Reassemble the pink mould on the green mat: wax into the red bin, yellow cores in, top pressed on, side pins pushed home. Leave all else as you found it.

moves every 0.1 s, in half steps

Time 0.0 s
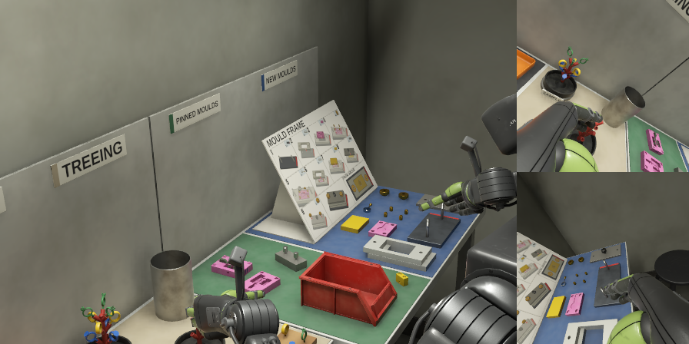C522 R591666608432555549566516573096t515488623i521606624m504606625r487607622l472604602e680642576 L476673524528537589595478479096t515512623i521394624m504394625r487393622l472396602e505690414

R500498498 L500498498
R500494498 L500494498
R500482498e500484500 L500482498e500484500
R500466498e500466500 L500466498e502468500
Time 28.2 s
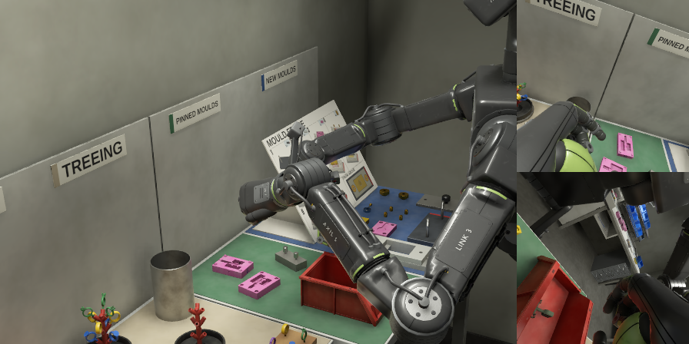C522 R530678582479587454576485437013t517528606i518567608m506543574r490540566l478539560e570639668 L495645567519564575598492482027t515482624i515424626m506457574r490460566l479461559e551650473

R464436538493534486500 L527506515484534511500
R464436538493534484500e509472530 L527506515486534511500
R466436540493534484500 L527508515487534513500
R466434540493536486500 L527508515487536513500
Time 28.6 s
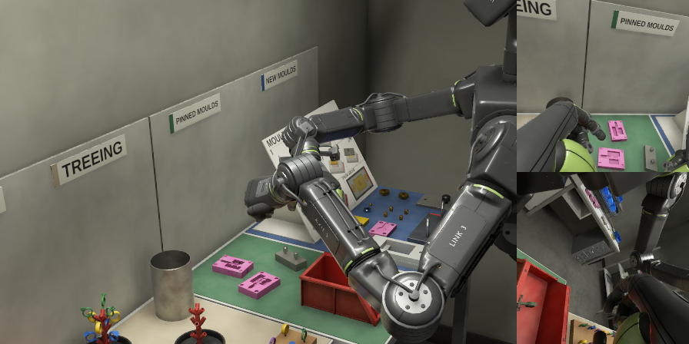C522 R521664590478587456556474421013t517528606i518567608m506543574r490540566l478539560e572634675 L501647570531573561591497458027t515482624i515424626m506457574r490460566l479461559e548648474

R466434538493534486500 L527508515489536513500
R466436538495534484500 L527508515491534512500
R466436538495534484500e507466520 L529510515489534513500
R466434538493534486500e507464520 L527508515491536514500
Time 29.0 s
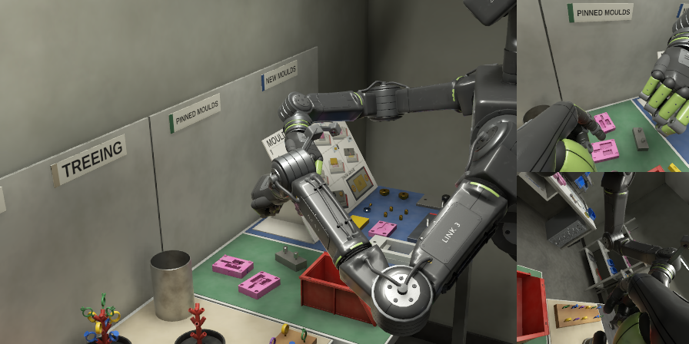C522 R514652597477588458534467412013t517528606i518567608m506543574r490540566l478539560e574627680 L506649572537580548579500439027t515482624i515424626m506457574r490460566l479461559e545647477

R464434538493534486500 L527510515491536514500
R466436538493534486500 L527510515493536514500
R466436540493534486500 L527510513493534514500
R466434538495534484500 L527510513493534514500
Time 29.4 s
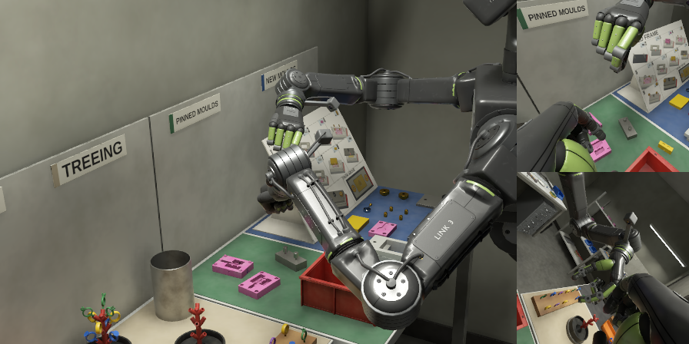C522 R506639605476588460507460408013t517528606i518567608m506543574r490540566l478539560e576621683 L511652574539586533560503420027t515482624i515424626m506457574r490460566l479461559e542647481

R464434538495534484500 L527510513495536514500
R464436538493534486500e500454508 L527510513495536512500
R466436538493534486500e500456506 L529510513495536512500
R469440533495532486500e498458502 L529512513497536514500
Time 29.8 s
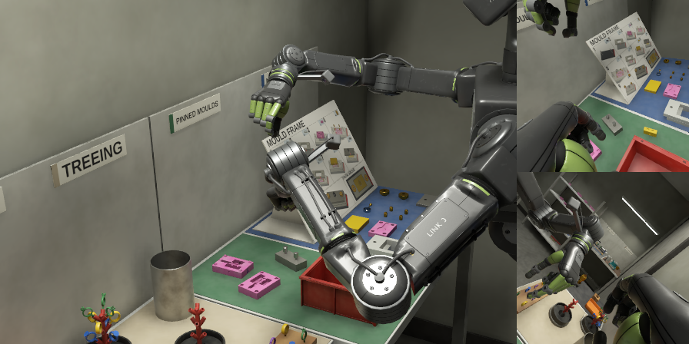C522 R497623614477590462476457413013t517528606i518567608m506543574r490540566l478539560e576612685 L517655577537591517533505406027t515482624i515424626m506457574r490460566l479461559e539647486

R473446529495528488500 L527512513499536514500
R481462521498522492500 L528512511497536514500
R489474515498514496500 L528510511497536514500
R496488506 L529510513499536514500
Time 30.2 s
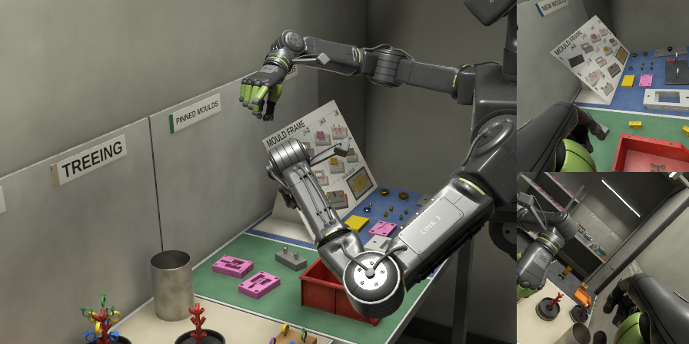C522 R493616618476590464462457418013t517528606i518567608m506543574r490540566l478539560e576606685 L522658579530595506506505400027t515482624i515424626m506457574r490460566l479461559e536648491

R500494502500502500500 L527512513499536512500
L526512511499538512500
L526512509501538512500
L528512511501536512500
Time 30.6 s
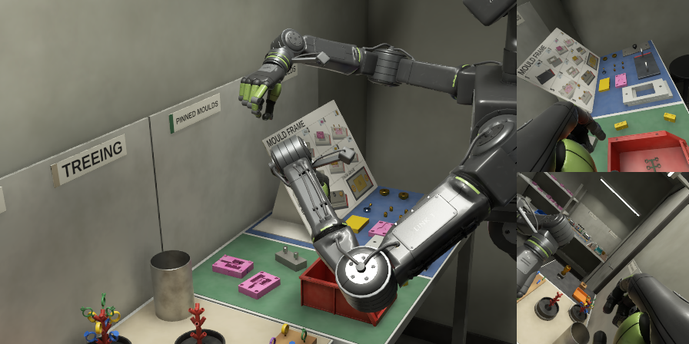C522 R493616618476590464461457418013t517528606i518567608m506543574r490540566l478539560e576605685 L527662581522598499477504403027t515482624i515424626m506457574r490460566l479461559e534648496

L528514511501536512500
L528514509501536512500
L526512509503536512500
L526512509502538510500
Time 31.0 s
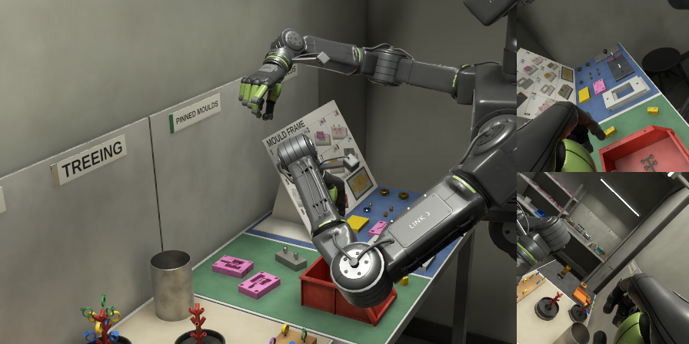C522 R493616618476590464461457418013t517528606i518567608m506543574r490540566l478539560e576605685 L532665583512599496452502412027t515482624i515424626m506457574r490460566l479461559e533649501

L528514509500538510500
L528514509502538510500
L528514509502538510500
L526514509502538508500
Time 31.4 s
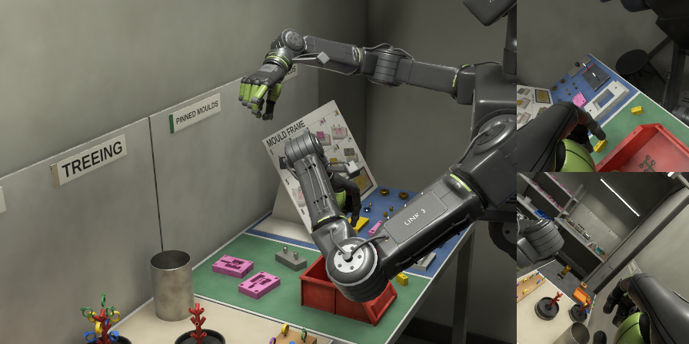C522 R493616618476590464461457418013t517528606i518567608m506543574r490540566l478539560e576605685 L538668585503600494429499430027t515482624i515424626m506457574r490460566l479461559e532650506

L526514509502536508500
L526514509502538508500
L526512507504538508500
L526514507504538508500
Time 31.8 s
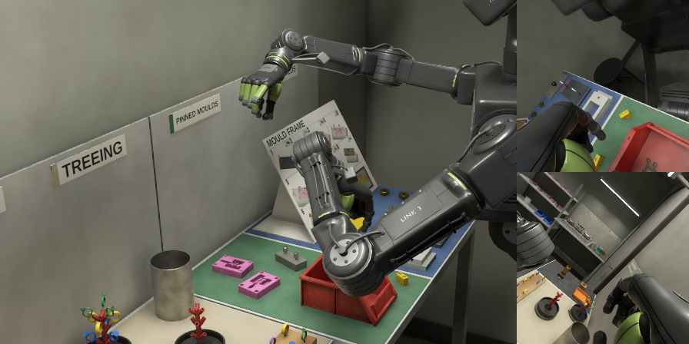C522 R493616618476590464461457418013t517528606i518567608m506543574r490540566l478539560e576605685 L543672587497600497412496452027t515482624i515424626m506457574r490460566l479461559e532650512

L528514509504538506500e489486519
L526516507502538506500e487482521
L526516507502538504500
L526516507504538504500e497496526
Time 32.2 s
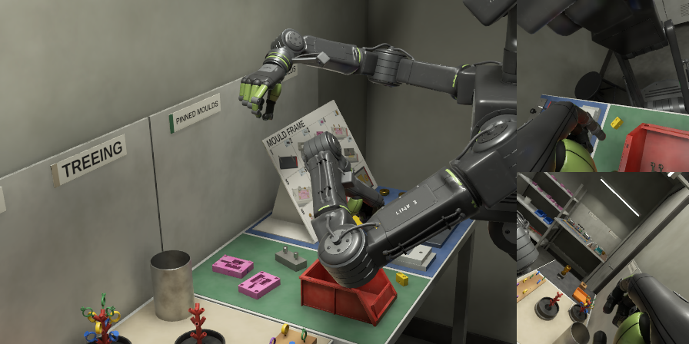C522 R493616618476590464461457418013t517528606i518567608m506543574r490540566l478539560e576605685 L548675590493600501403493479027t515482624i515424626m506457574r490460566l479461559e530649517

L526514507504538504500e489482522
L526514507502538504500e489482526
L526516507502538502500e495492530
L526516509504538500500e493486528
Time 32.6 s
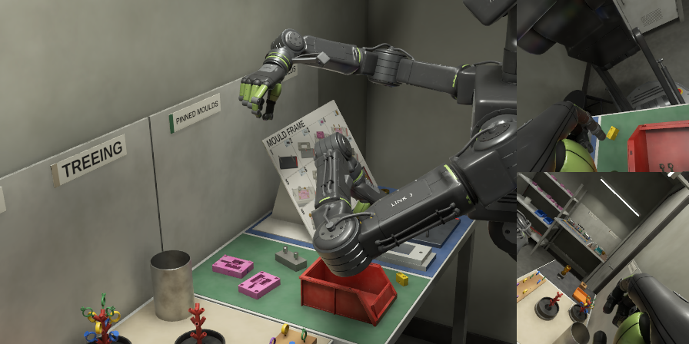C522 R493616618476590464461457418013t517528606i518567608m506543574r490540566l478539560e576605685 L552679591491599505400491504027t515482624i515424626m506457574r490460566l479461559e528646522

L526518507502538500500e493484530
L524518507502538500500e497490534
L526516507502540500500e497488534
L526516509502540498500e492474536
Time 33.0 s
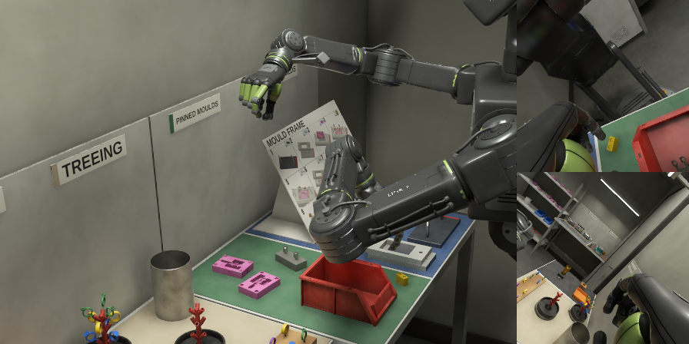C522 R493616618476590464461457418013t517528606i518567608m506543574r490540566l478539560e576605685 L559683594494599509407491536027t515482624i515424626m506457574r490460566l479461559e527643529

L524516509502536498500e487464533
L514510503502522500500e493478520
Le498492506
R502496496
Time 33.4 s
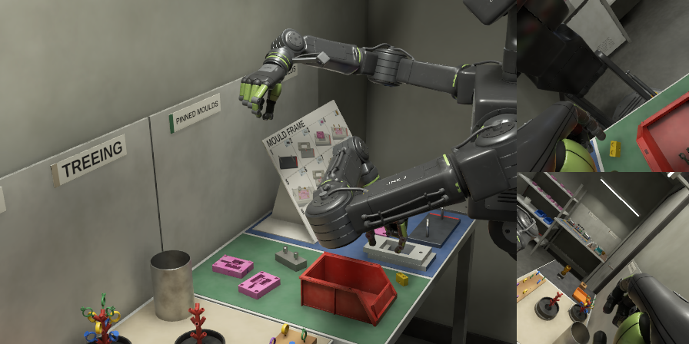C522 R493616619476590464461457418013t517528606i518567608m506543574r490540566l478539560e576605685 L561685595496599511413491548027t515482624i515424626m506457574r490460566l479461559e526638534

hold
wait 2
R502498496
R502498494 L500500496
hold
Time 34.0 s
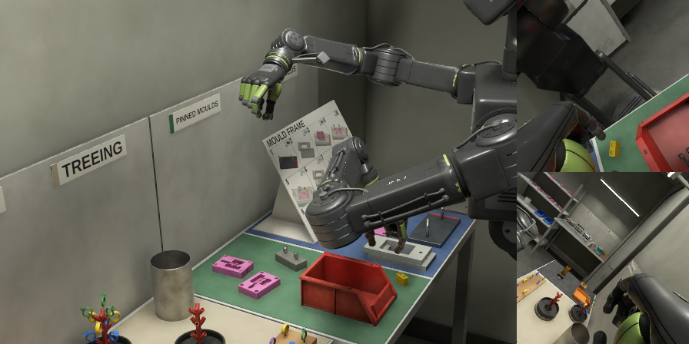C522 R493616618476590464461457418013t517528606i518567608m506543574r490540566l478539560e576605685 L561685595496599511412491548027t515482624i515424626m506457574r490460566l479461559e526638533

L502498496
hold
hold
L510508502500516498500
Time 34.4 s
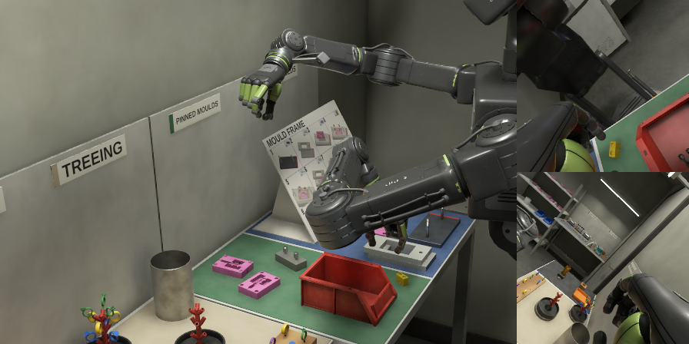C522 R493616618476590464461457418013t517528606i518567608m506543574r490540566l478539560e576605685 L561685595496599511413491549027t515482624i515424626m506457574r490460566l479461559e526638533

L520516507500532496500
L528520509500538494500
L528520509500540494500e508494544
L526522509498540494500e506482548
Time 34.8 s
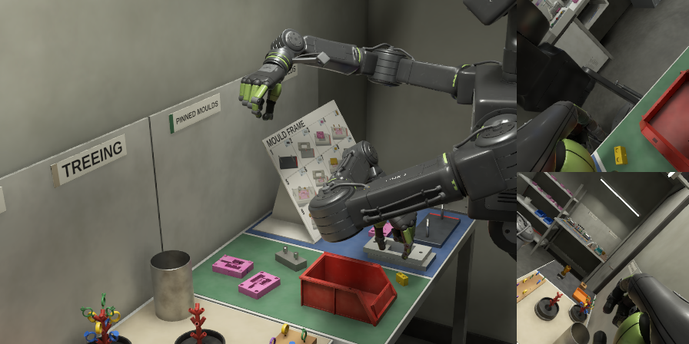C522 R493616618476590464461457418013t517528606i518567608m506543574r490540566l478539560e576605685 L567690597504599511430495571027t515482624i515424626m506457574r490460566l479461559e528639541

L524524509498538494500e512492548
L524526509498534494500
L522526507498530494500e523522533
L518518505500522494500
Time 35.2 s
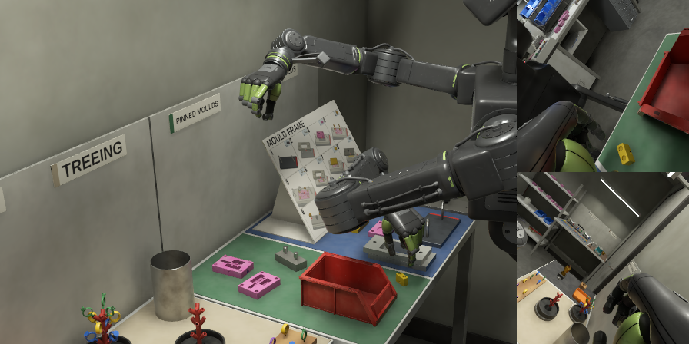C522 R493616618476590464461457418013t517528606i518567608m506543574r490540566l478539560e576605685 L572696599511599507449499586027t515482624i515424626m506457574r490460566l479461559e531640550

L512512501500514496500
L506506498500508498500
L502502498
hold
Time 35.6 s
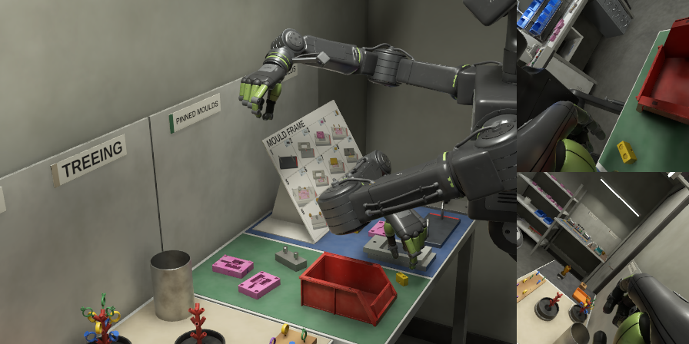C522 R493616618476590464461457418013t517528606i518567608m506543574r490540566l478539560e576605685 L573697599513599506454500589027t515482624i515424626m506457574r490460566l479461559e533641552

hold
L500504496
L498512492
L497522488
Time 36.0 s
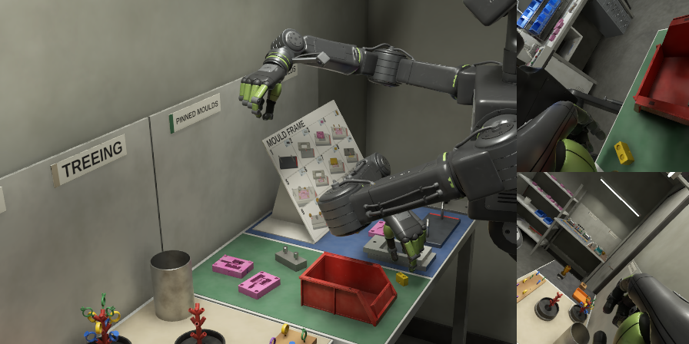C522 R493616618476590464461457418013t517528606i518567608m506543574r490540566l478539560e576605685 L572699599512599506453500588027t515482624i515424626m506457574r490460566l479461559e533642551

L497528488500502502500
L498530492
L500528494e512522495
L500520496e514526493
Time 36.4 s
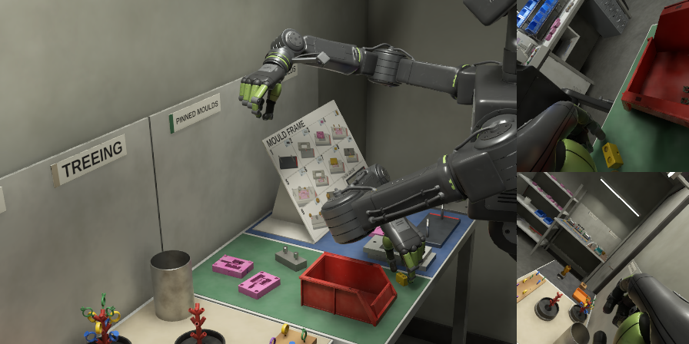C522 R493616618476590464461457418013t517528606i518567608m506543574r490540566l478539560e576605685 L572706597512599506454500589027t515482624i515424626m506457574r490460566l479461559e534645550

L502512498e512520495
Le506510498
L500500498
hold
hold
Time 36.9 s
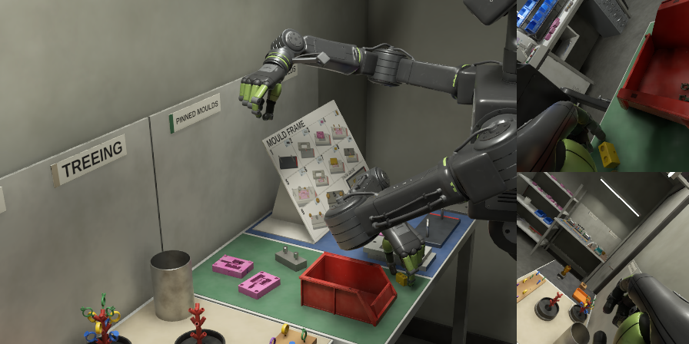C522 R493616618476590464461457418013t517528606i518567608m506543574r490540566l478539560e576605685 L571707598512599506454500589027t515482624i515424626m506457574r490460566l479461559e536648549

L502498498t500494500i500506500
hold
Lt500494500i500506500
Lt500495500i500506500
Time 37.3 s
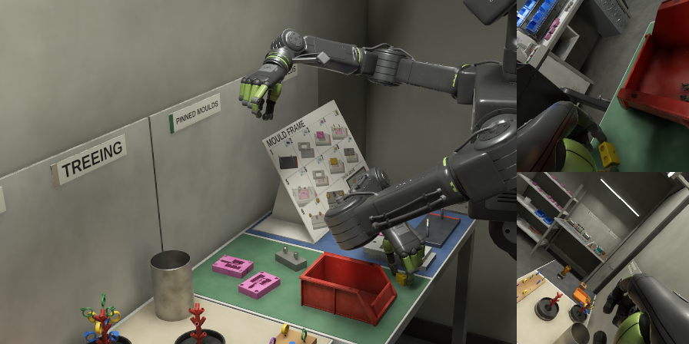C522 R493616618476590464461457418013t517528606i518567608m506543574r490540566l478539560e576605685 L571707598512599506454500589019t515477624i515429626m506457574r490460566l479461559e536648549

Lt500496500i500506500
Lt500496500i500506500
Lt500499499i500503499
Lt501490497i502511497m500500498r500500499l500500499
Lt501480494i503520493m500500497r500500497l500500497
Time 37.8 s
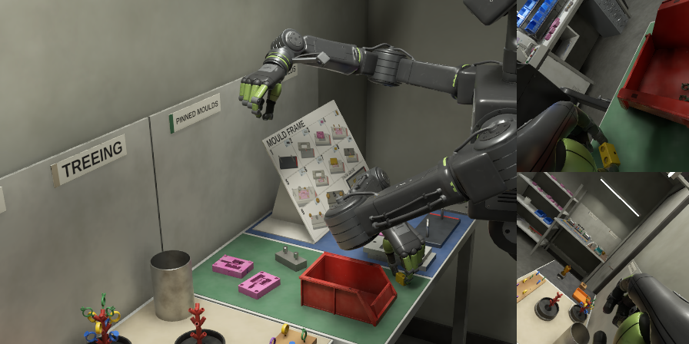C522 R493616618476590464461457418013t517528606i518567608m506543574r490540566l478539560e576605685 L571707598512599506454500589014t515474624i515434625m506457574r490460566l479461559e536648549

Lt502474492i504524491m500500497l501500497
Lt502475492m500500497r500500497
Lt503475492i504524491m500500497r500500497l501499498
Lm500500497l501499498
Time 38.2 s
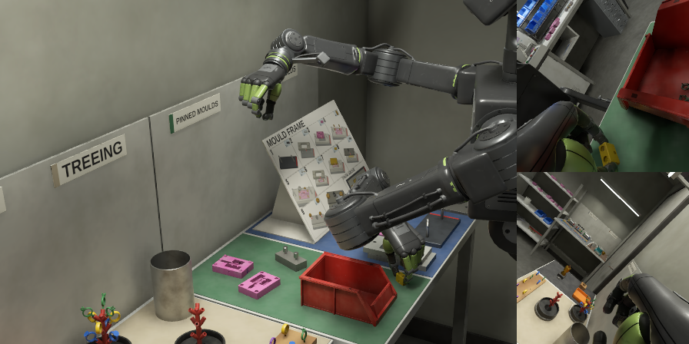C522 R493616618476590464461457418013t517528606i518567608m506543574r490540566l478539560e576605685 L571707598512599506454500589011t515472624i516436625m506456570r490460562l479460556e536648549

Lm500500497r500500497l500500498
Lm500500497r500500497l500500498
hold
Lm500500497r500499497l500499498
